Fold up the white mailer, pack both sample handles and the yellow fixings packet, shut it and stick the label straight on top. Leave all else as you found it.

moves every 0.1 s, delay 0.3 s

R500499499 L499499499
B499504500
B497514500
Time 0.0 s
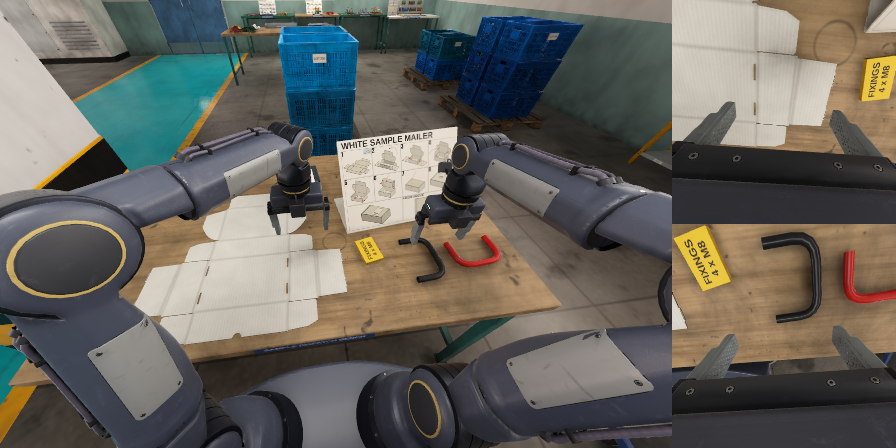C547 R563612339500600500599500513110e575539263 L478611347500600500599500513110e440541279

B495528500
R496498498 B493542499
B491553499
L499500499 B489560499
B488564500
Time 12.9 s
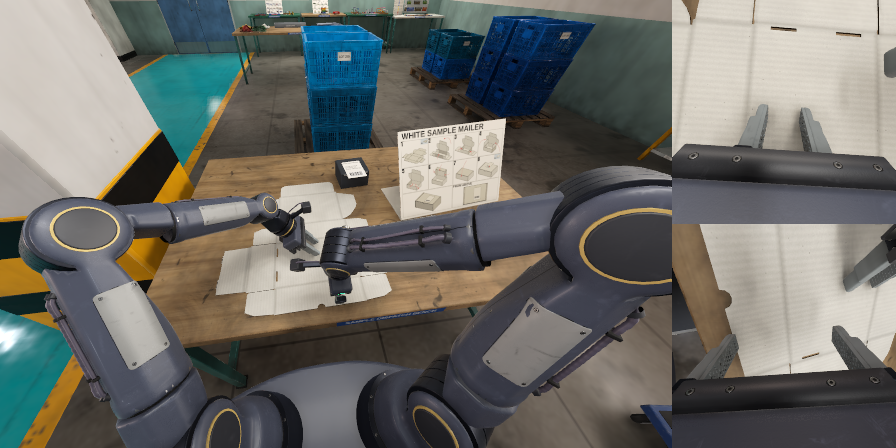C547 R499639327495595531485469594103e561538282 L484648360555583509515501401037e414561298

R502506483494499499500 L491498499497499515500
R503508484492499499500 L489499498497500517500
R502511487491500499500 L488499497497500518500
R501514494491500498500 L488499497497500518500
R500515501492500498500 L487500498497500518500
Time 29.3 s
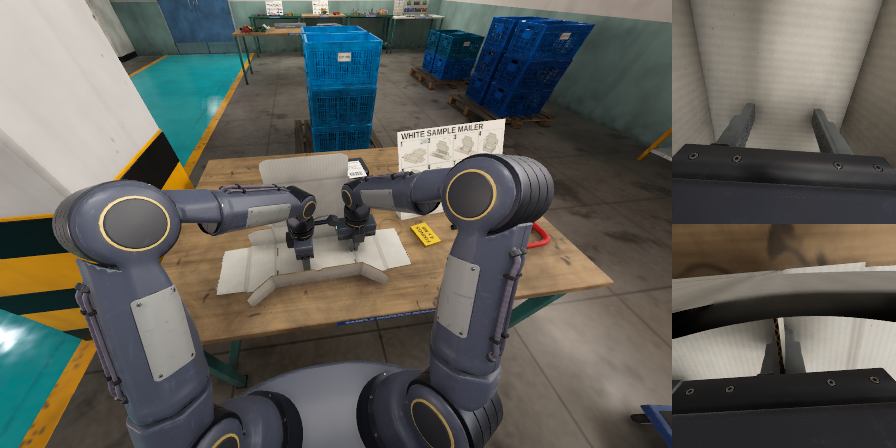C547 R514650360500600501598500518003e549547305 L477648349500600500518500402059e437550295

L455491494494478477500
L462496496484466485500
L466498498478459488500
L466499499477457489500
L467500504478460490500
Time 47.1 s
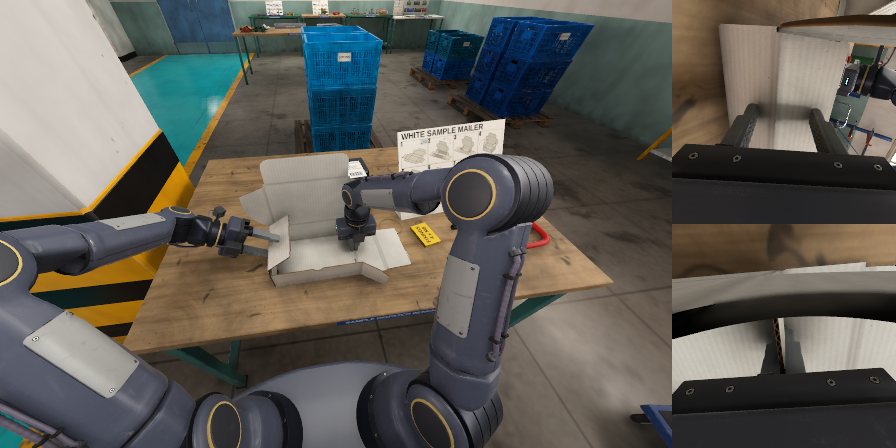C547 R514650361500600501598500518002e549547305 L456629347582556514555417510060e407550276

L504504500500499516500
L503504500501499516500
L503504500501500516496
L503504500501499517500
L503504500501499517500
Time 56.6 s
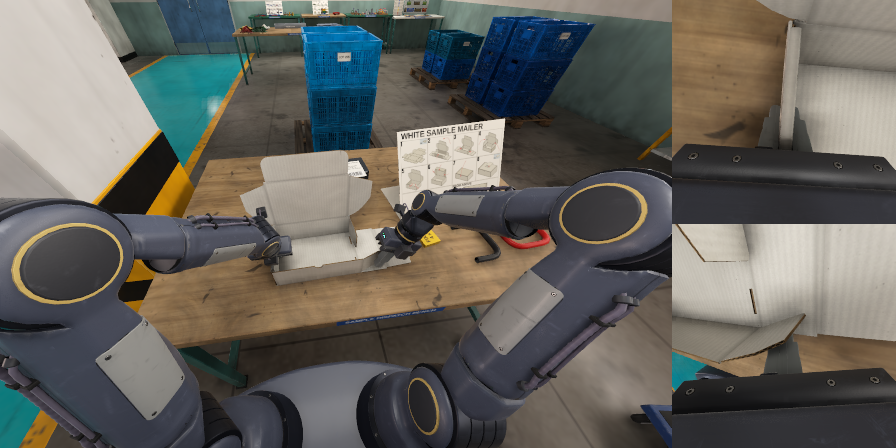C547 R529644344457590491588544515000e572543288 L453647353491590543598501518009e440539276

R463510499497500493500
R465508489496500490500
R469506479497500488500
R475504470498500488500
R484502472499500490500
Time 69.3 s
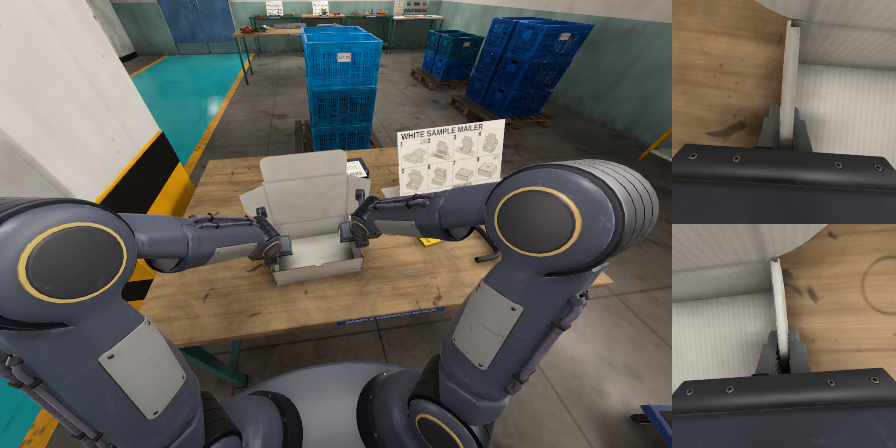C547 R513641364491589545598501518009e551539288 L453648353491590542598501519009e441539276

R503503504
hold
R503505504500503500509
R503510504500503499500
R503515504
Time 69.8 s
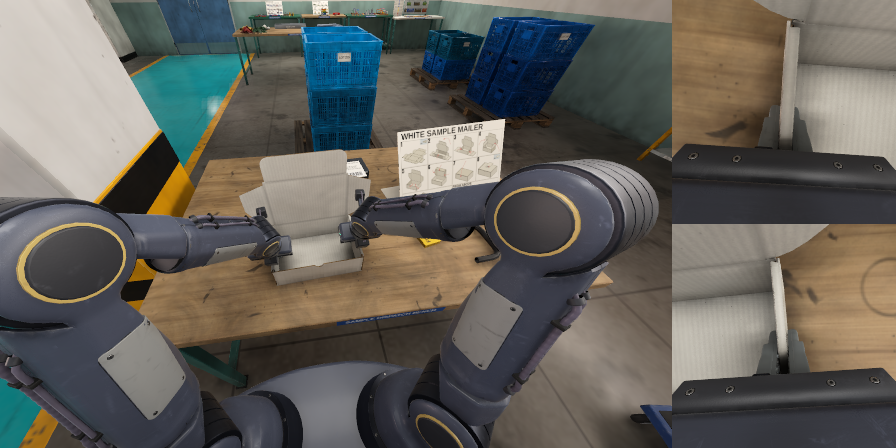C547 R514641364491588546598500519008e551538287 L453648353491590543598501519009e441539276

R503521504500503499500
R503522503500503498509
R503520502
R503515501499502497500
R503515501500502497500
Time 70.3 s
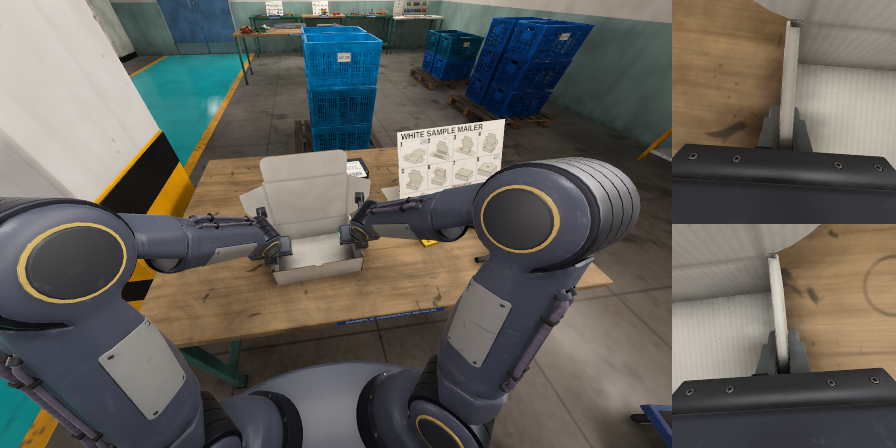C547 R513644365491588547598500518010e549539289 L453648353491590543598501519009e441539276

R503516502501502497509
R503515502
hold
hold
hold
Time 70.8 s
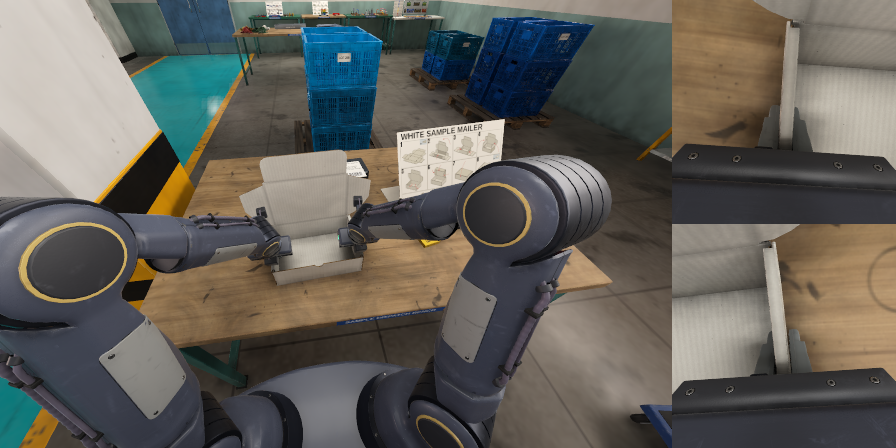C547 R514647365494589545599499517011e546540291 L453648353491590543598501519009e441539276

hold
R501509504503501500490 L498508504504499502500
R499505506503499500500 L498504505
R498501508503498501500 L499500505504499501500
R497498509502497502516 L500496506505499500518
R498498506
R499498502
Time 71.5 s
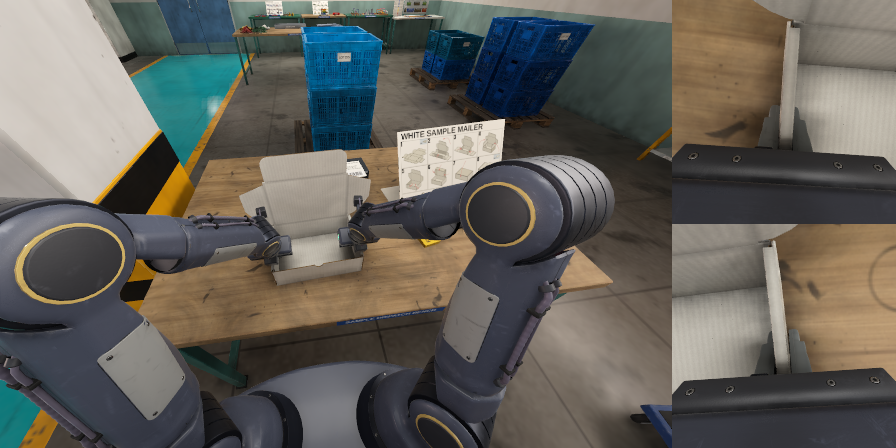C547 R514647365493589545599499517011e546540291 L453647353491590543598501519009e441539276

R499499500501500500500
hold
hold
R501497499 L500497499500500500500
R503478493497500499500 L500478493497499500500
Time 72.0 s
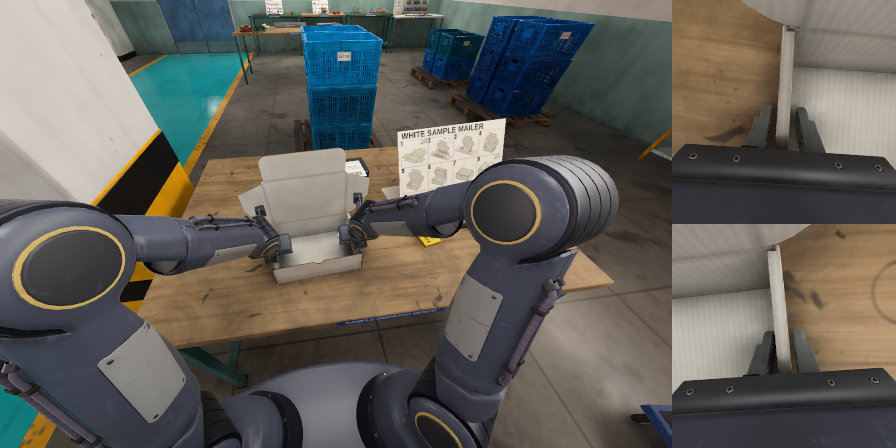C547 R513646366490589545598500520027e548540291 L453646354491588546598500520027e442539274

R505456487494500499500 L500456486494499499500
R508444482491500498500 L500444480492500498500
R513446482490502498528 L496444479490500497500
R531468487491510500500 L486452483490495492500
R551488492492520503500 L474458485490488486500
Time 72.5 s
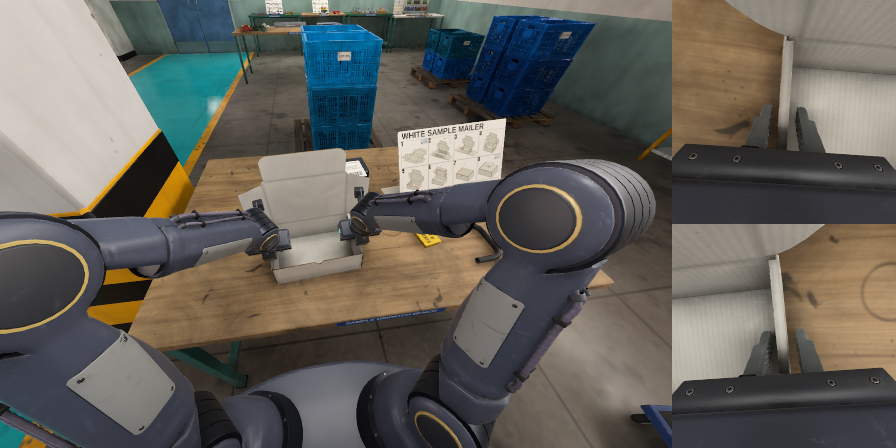C547 R514638364491590542598500520027e554538286 L453638351490590542598501521027e437537268

R562501494493526504500 L460469483488481479500
R566502494494528504500 L450476480485476474500
R565503493494528503500 L445481478484473471500
R564502494494528503500 L444481479484473471500
R563502494494528503500 L444480479484473471500
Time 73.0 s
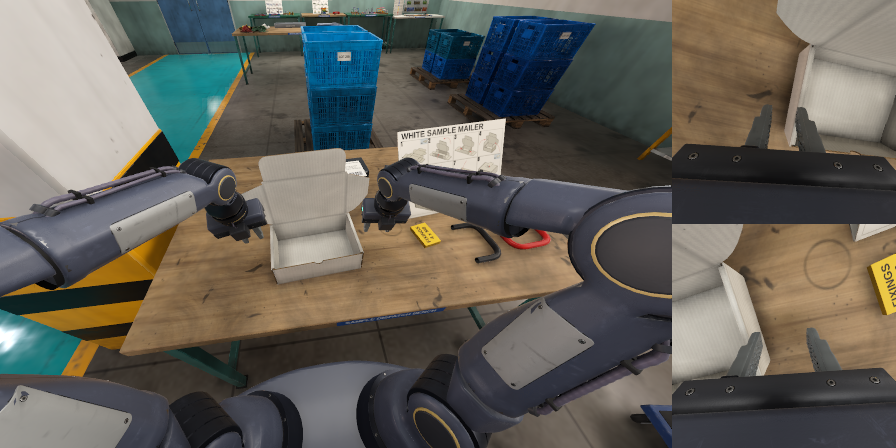C547 R532623358497595530600504497055e566538276 L444614343504597526593487535027e424537254

R563502494495527503500 L449481482486475473500
R565502494495528503500 L466487488491484482500
R563502494494528504500 L487496495496494493500
R564502494494528504500
R562502494494526503500 L501501499
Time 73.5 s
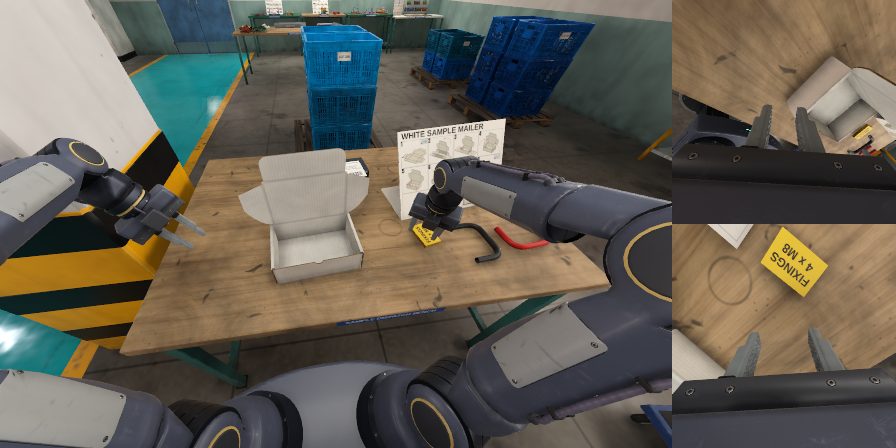C547 R565625355503598520586507449055e571538271 L416604333544589511552465578027e420539254

R563501493494527503500
R562501494494527503500
R562501494495527503500
R558502494495525503500
R538501495497517502500
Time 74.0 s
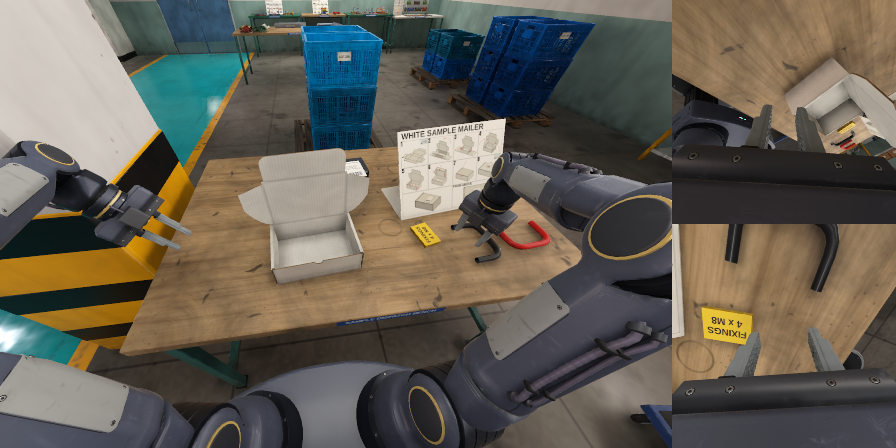C547 R597625352503600507551505414055e571540279 L413603331549587510546464582027e419539256

R513500498
hold
hold
hold
R500500499
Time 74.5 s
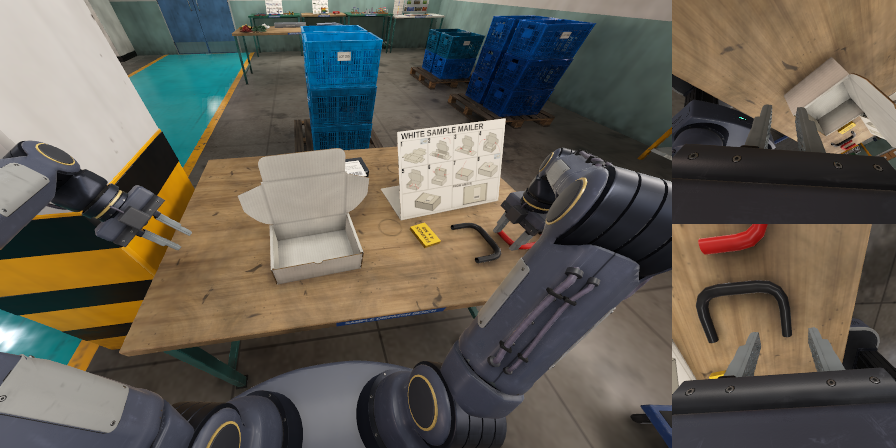C547 R619626350499600500520500402055e574545291 L413603331549587510546464581027e419539256

hold
R501500499 L499500498
hold
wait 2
R499520497
R498541496
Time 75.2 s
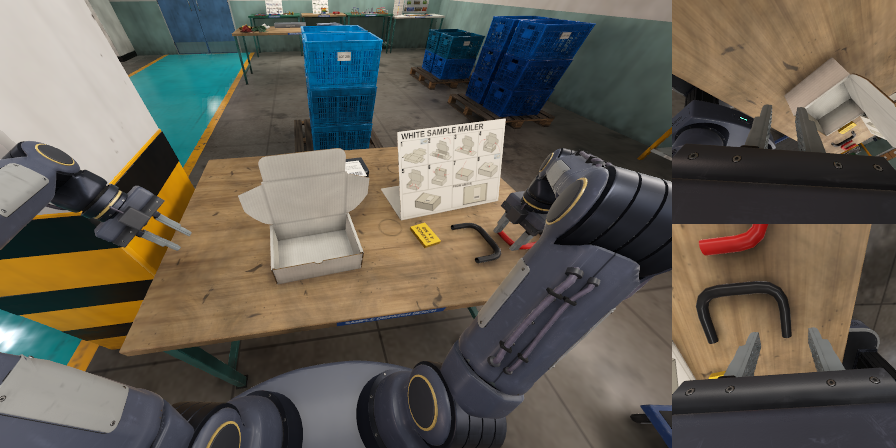C547 R619626350500600500520500402055e574545291 L412603331549587510546464581027e419539256

R498550495
R499543496
R499533497
R499523498500500500460
R499511500500500500460
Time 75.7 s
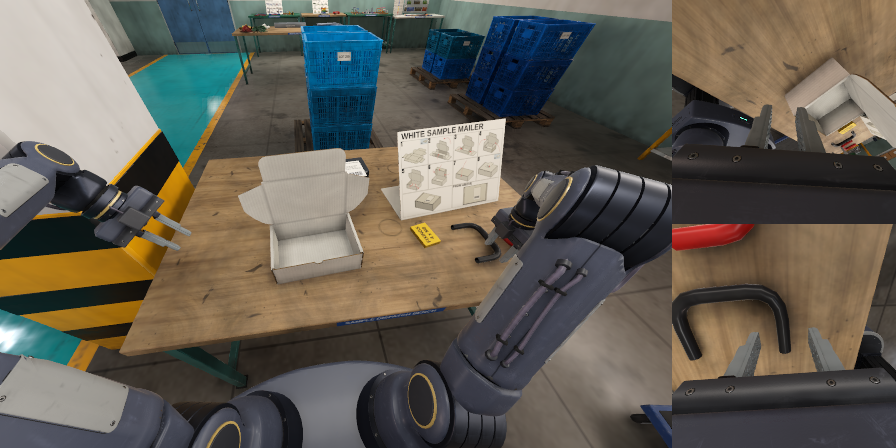C547 R619642349500600500520500402055e575547294 L412603331549587510546464581027e419539256

R500503499500500500460
R500499499500500499460
R500499499500500500462
R500499499
hold
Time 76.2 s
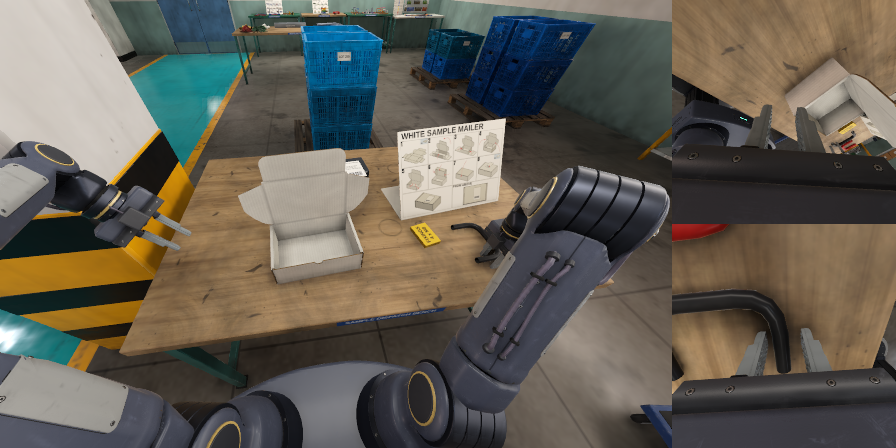C547 R619650349500600499520500402031e576550299 L412603331549587510546464581027e419539256

hold
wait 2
R500474499
R498450500
R489438501501497500500
R477446501501492500500
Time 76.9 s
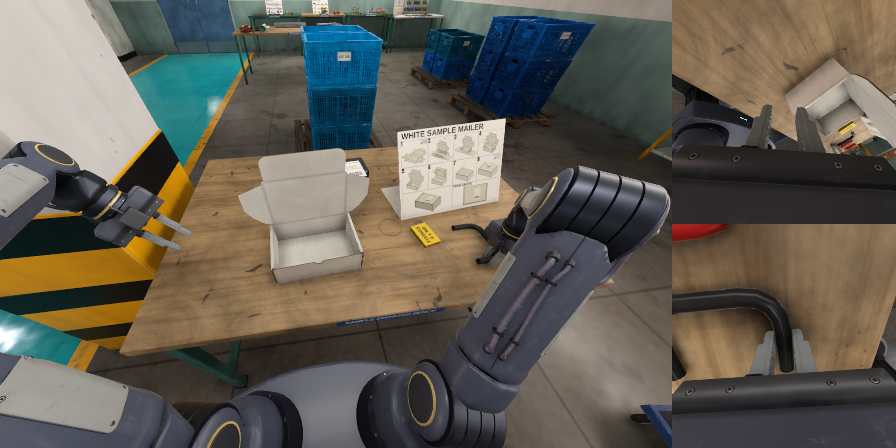C547 R619650349499600499520499402019e576550299 L412603331549587510546464581027e419539256

R459462502500485500500
R445480503500479500500
R437491504500476500500
R436494504500476500500
R436495503500476500500
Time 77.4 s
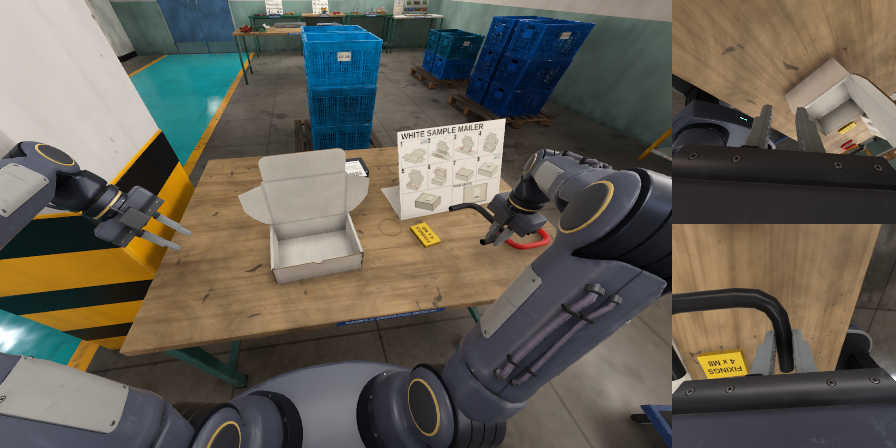C547 R607625350500600500534500406019e572542286 L412603331549587510546464581027e419539256

R437495503500477501500
R437494503501477501500
R436494504501476501500
R437495504500476500500
R437495504500477500500
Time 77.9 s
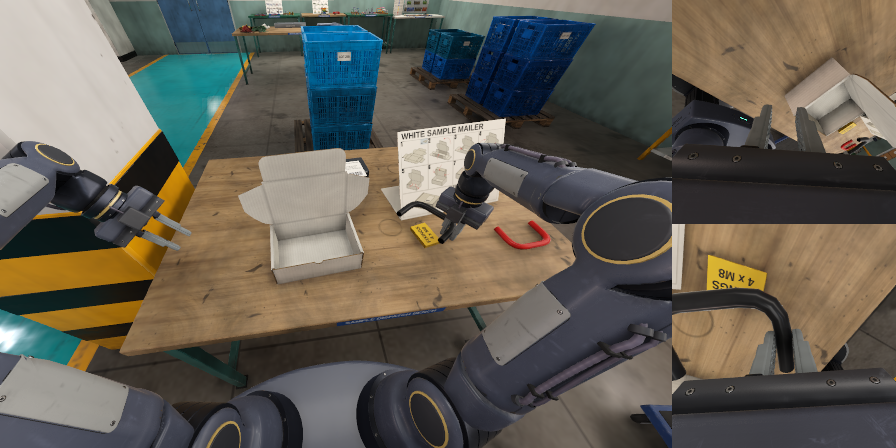C547 R575623352500600499570499428018e569539278 L412603331549587510546464581027e419539256

R436494504500477501500
R437494503500477501500e479500514
R437495503500476501500
R438495504501476501500
R436495504501476501500
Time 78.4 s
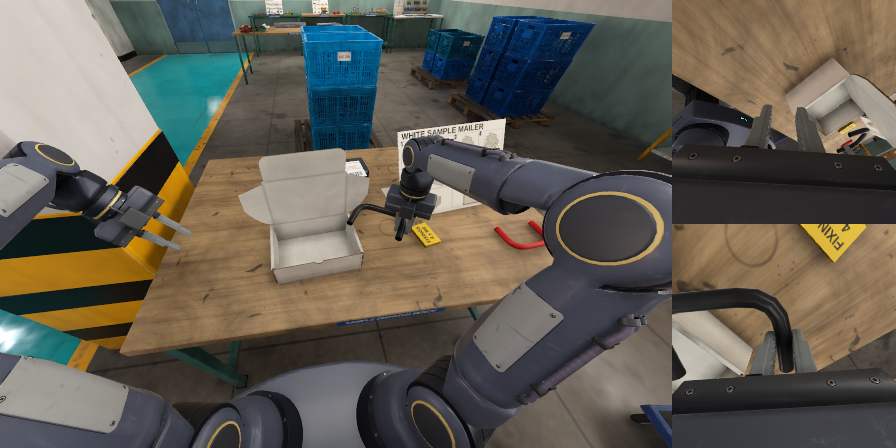C547 R542620354500600499593499463018e564539282 L413603331549587510546464581027e419539256

R437495504500477501500
R437499505500476501500
R443507507500477501500
R460528510501485501500
R479548512
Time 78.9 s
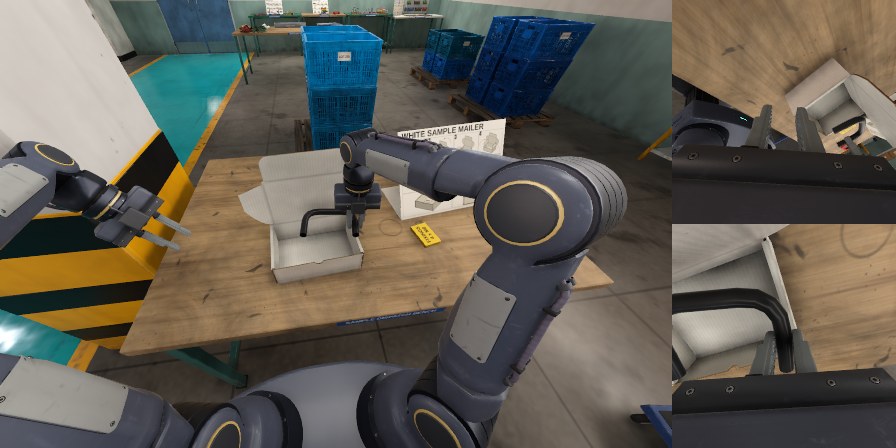C547 R510618357501600499600499504018e551540291 L413603331549587510546464581027e419539256

R494559511
R500557507
R503546503
R502530501
R502513500
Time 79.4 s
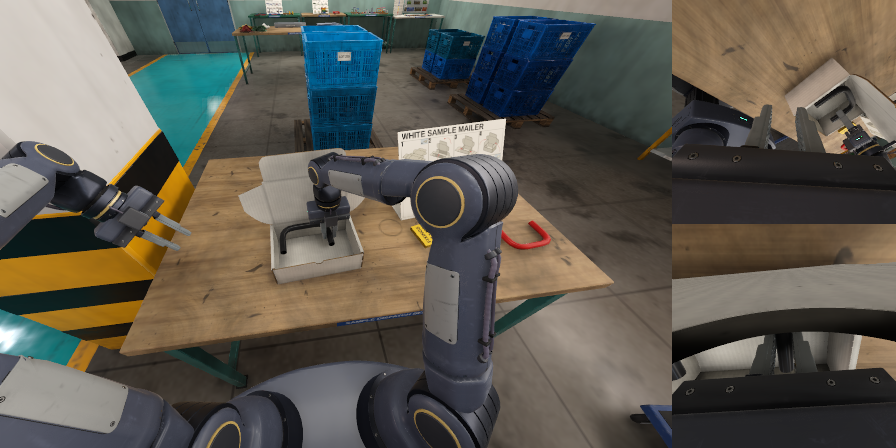C547 R495638362500600500598500522018e538547303 L413603331549587510546464581027e419539256

R502504499500500500500
hold
hold
hold
hold
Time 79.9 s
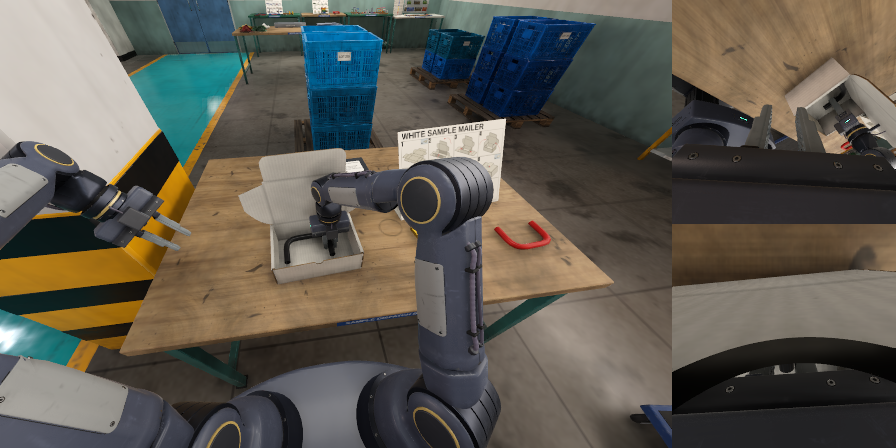C547 R495649362500600500598500522018e535550308 L413603331549587510546464581027e419539256

R501498500
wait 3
R501499499500500501510
R501499499500500501509
hold
R500499499500500500500
hold
hold
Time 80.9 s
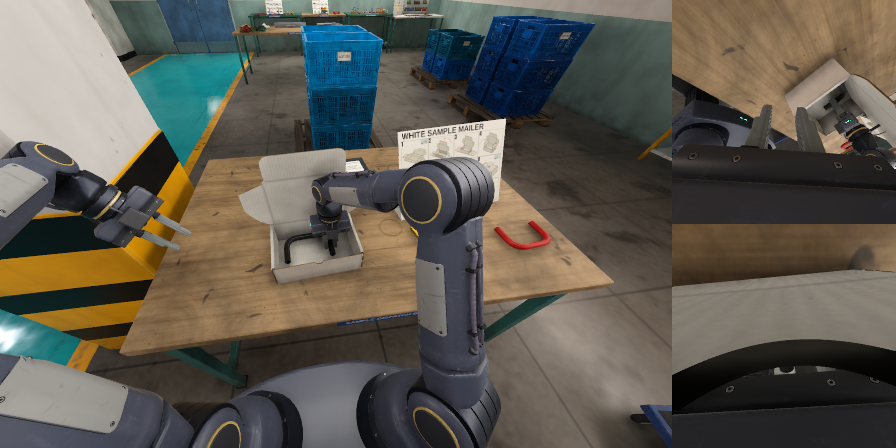C547 R495649362500600500598500522018e536550308 L413603331549587510546464581027e419539256

R501486500
R501462500
R501443499
R501438499
R509443500500500500528
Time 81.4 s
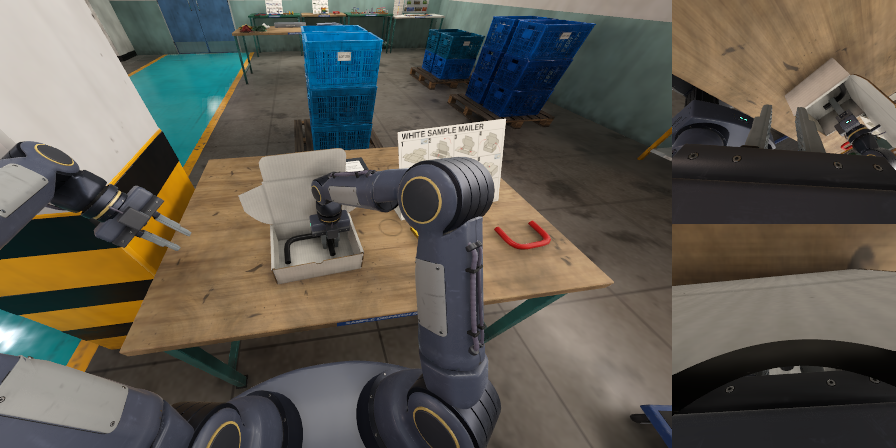C547 R495647362500600500598500522027e536550307 L413603331549587510546464581027e419539256

R524453501 L501499500
R542471502
R556488503
R562501502
R564504502
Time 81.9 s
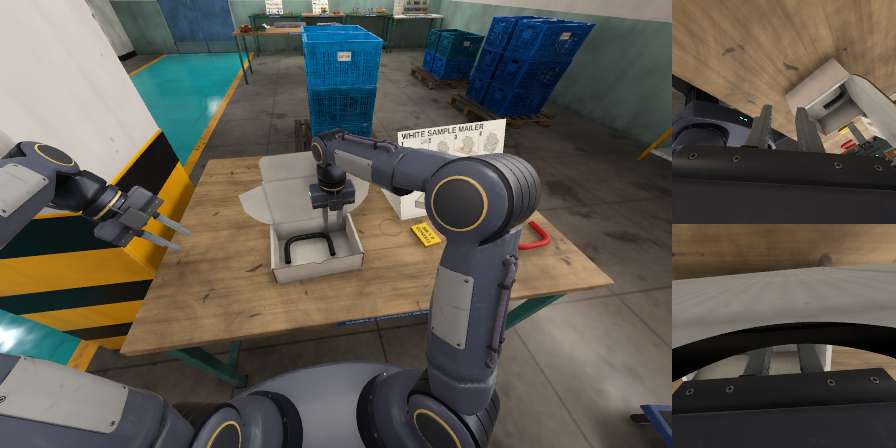C547 R499619363500600500598500522031e543544299 L413603331549587510546464581027e419539256

R563504503500499500500
R563504503
R562504503
R563504502
R562504503
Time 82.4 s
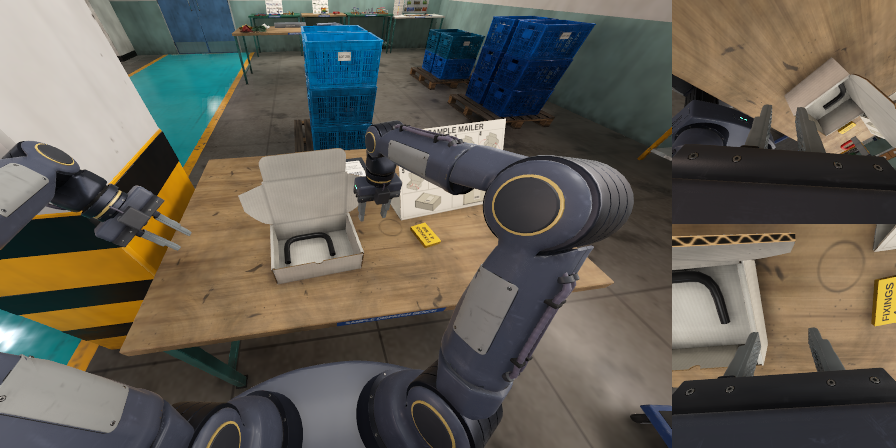C547 R529618365499600500597501522055e557542293 L413603331549587510546464581027e419539256

R564504503
R563504503
R563504503500499499500
R564504503
R563504503
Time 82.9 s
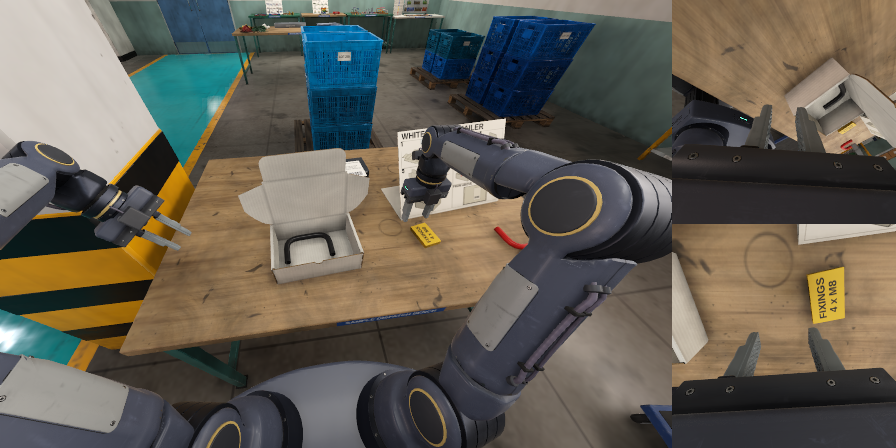C547 R561620366499600500597501523055e566542291 L413603331549587510546464581027e419539256

R562504503
R562504502
R563504503
R563503503501499500500
R562504503
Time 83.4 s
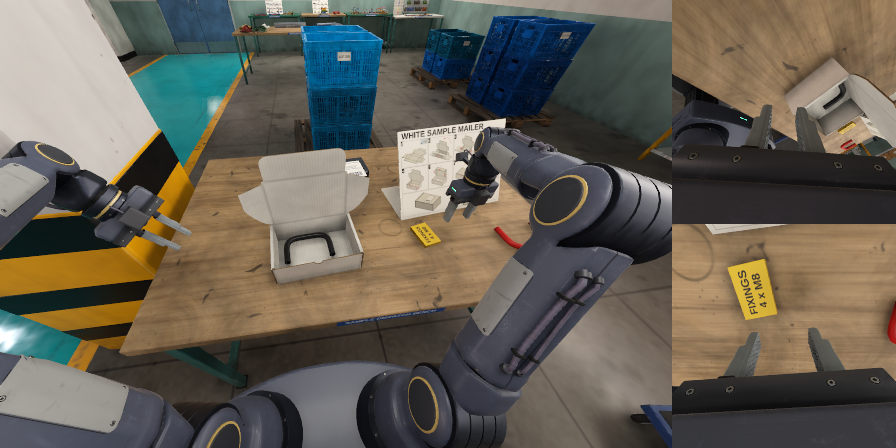C547 R593622368500600499597500524055e573546295 L413603331549587510546464581027e419539256

R563504502
R562504503
R559504503
R548503502
R528501501
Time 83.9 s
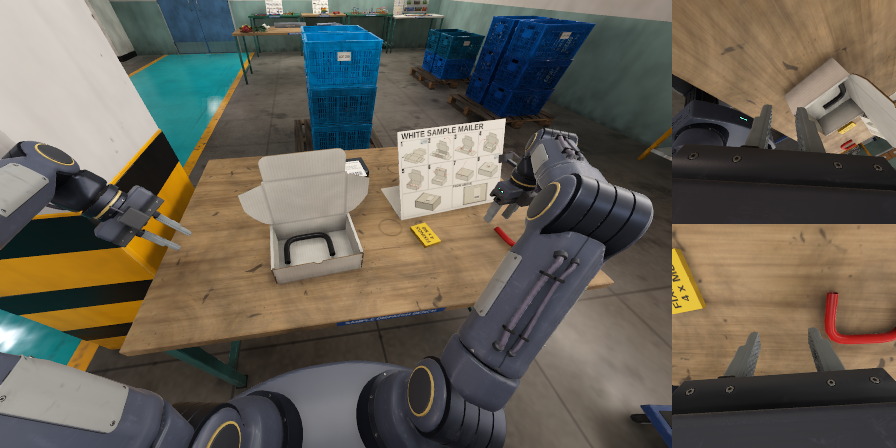C547 R625625370499600500597501524055e583557304 L413603331549587510546464581027e419539256

R508499500
hold
hold
hold
hold
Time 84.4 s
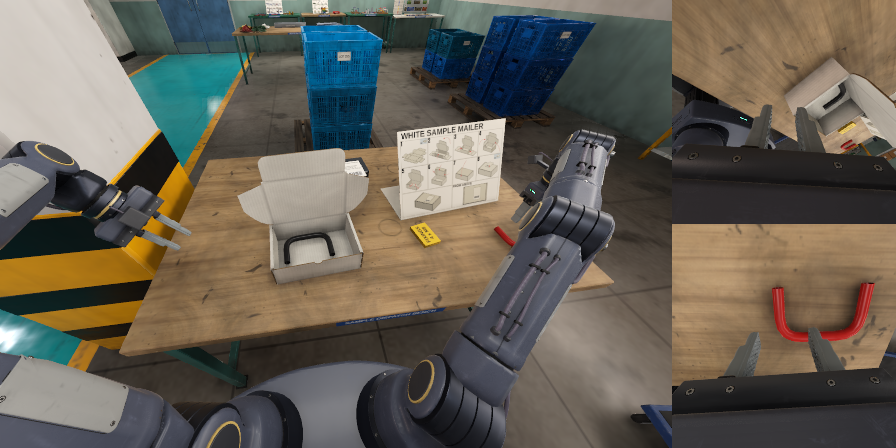C547 R644626371499600500597501525055e593572312 L412603331549587510546464581027e419539256

R498499499
hold
hold
hold
R498519499
R498540499500501500500
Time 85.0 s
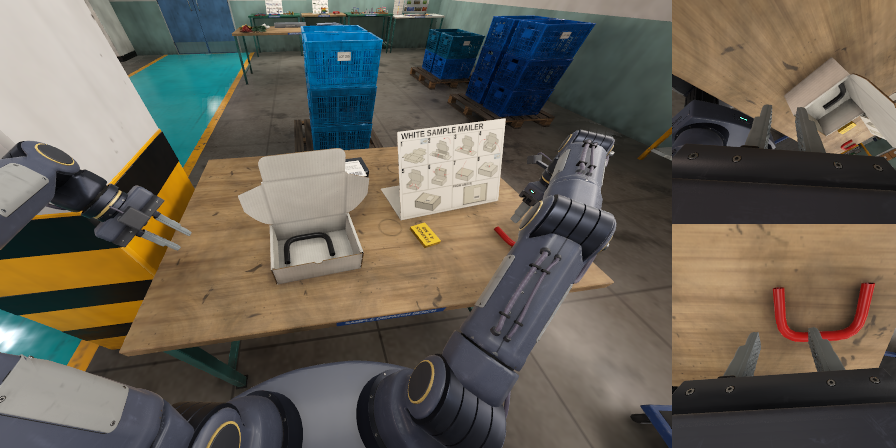C547 R644626371500600500597500524055e593571312 L413603331549587510546464581027e419539256

R497550499500502500500
R498543499500502500500
R498532499
R499522499500500500460
R500511499500500500460
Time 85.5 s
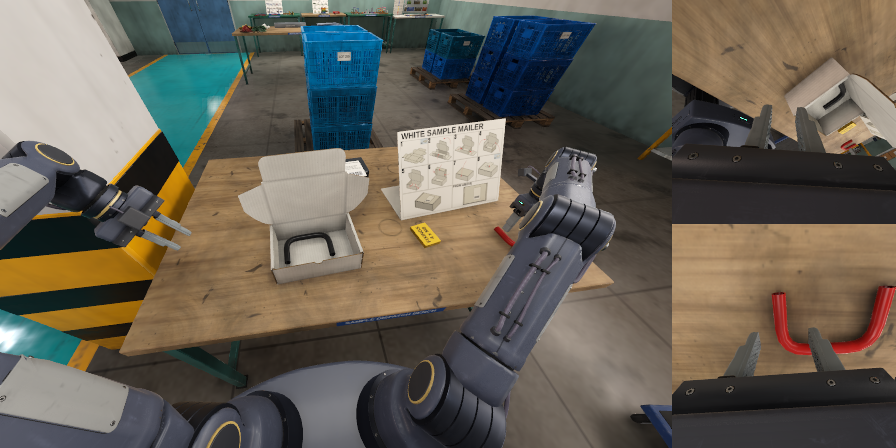C547 R643639371500600500597500523055e593572312 L412603331549587510546464581027e419539256

R500504499500500500460
hold
hold
R499498499500500500460
R499499499500500500472
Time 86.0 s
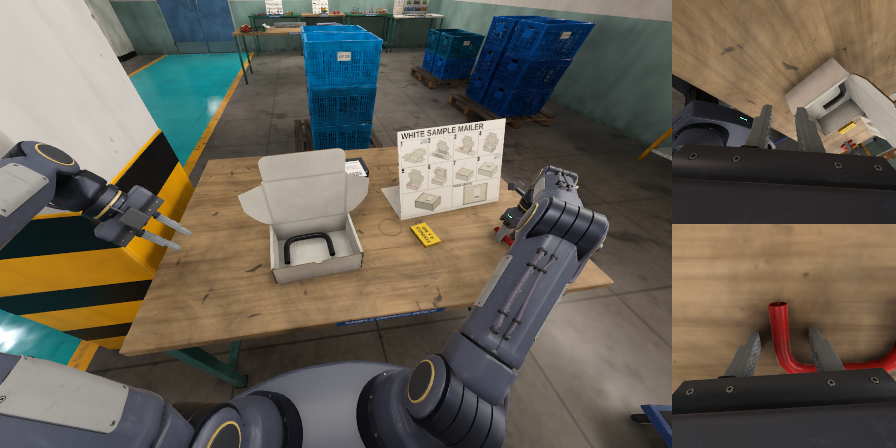C547 R643650371499600499597501522055e594574313 L412603331549587510546464581027e419539256

hold
R500499499
hold
hold
hold
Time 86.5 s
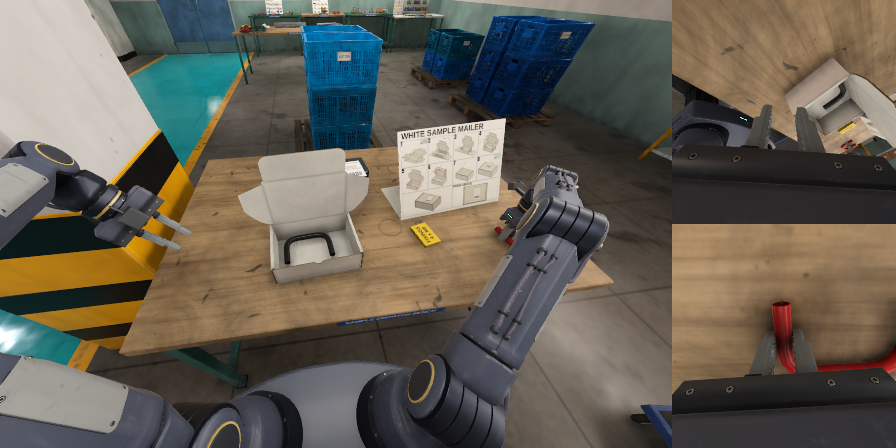C547 R643650371500600499597501522019e594574313 L413603331549587510546464581027e419539256

R500472499
R497447499
R487436498501500499500
R472446496
R454464494e471462484
R442482493
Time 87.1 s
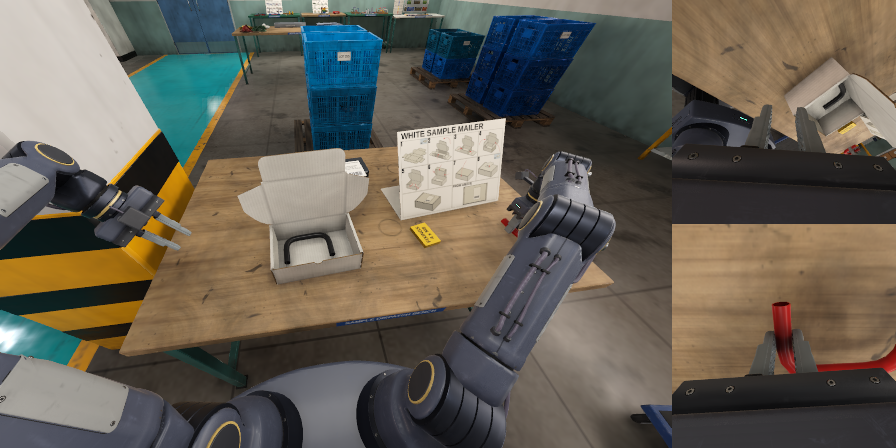C547 R642637371499600500597501522019e593572312 L412603331549587510546464581027e419539256

R435493492
R433494491
R432495491
R435495492
R434496492
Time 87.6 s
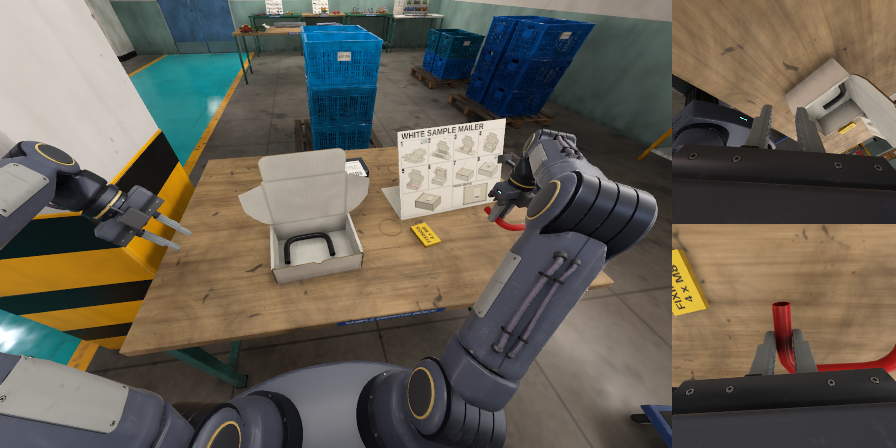C547 R616624368500600500598500522019e580554302 L413603331549587510546465582027e419539256

R435496492
R433495492
R433495492
R434495491
R434496492
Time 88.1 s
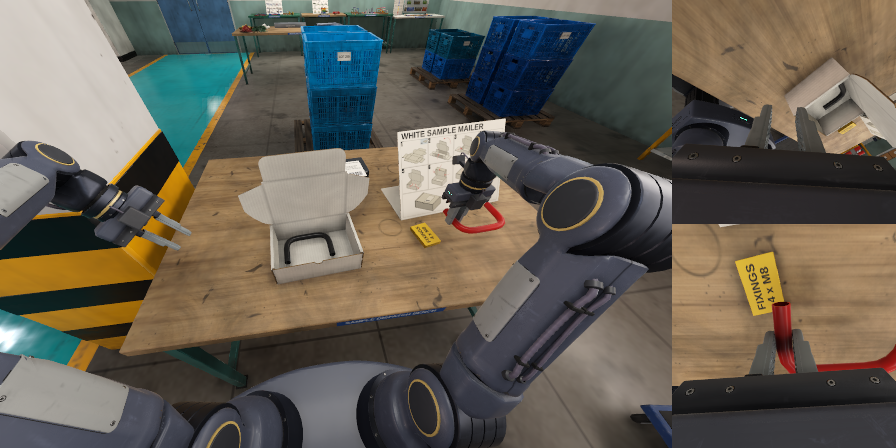C547 R583622365500600500598500522019e571544290 L413603331549587510546464581027e419539256

R435496492
R435496492
R435495491
R436496492
R435496492
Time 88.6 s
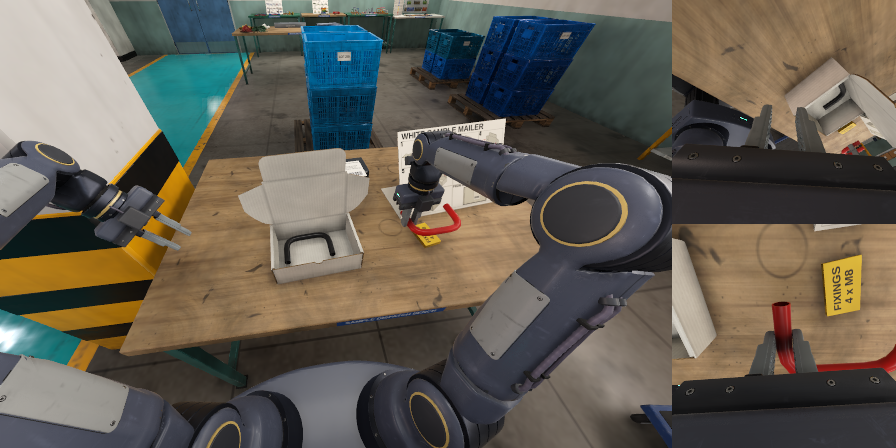C547 R549621361500600500598500522019e565541287 L413603331549587510546464581027e419539256

R434496492
R435495491
R435495492
R434496492
R435497492
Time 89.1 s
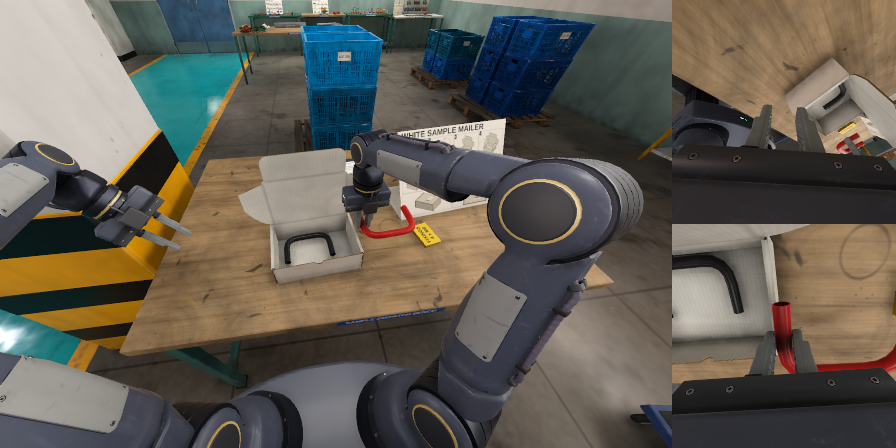C547 R515619357500600500598500522019e555540291 L413603331549587510546464581027e419539256

R435499492
R440504493
R456524495
R475545498
R491561500500501500500
